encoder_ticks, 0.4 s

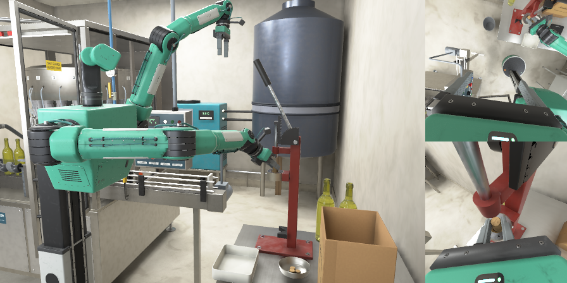R joints 91 -14 -97 59 -119 40 -136, 706 326 373, 55 56 -62, 71 -70 1, 23. L joints 156 -3 109 57 26 115 122, 426 523 866, 0 0 -100, 0 -100 0, 110. Torso joints 879. Camera 832 -1041 714, -28 95 -17, 96 28 0
3082,1892,940,2717,694,2508,500,23,3827,2013,3285,2699,2344,3357,3438,110,879

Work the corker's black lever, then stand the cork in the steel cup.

3073,1891,934,2714,685,2501,506,17,3827,2013,3285,2699,2344,3357,3438,110,879
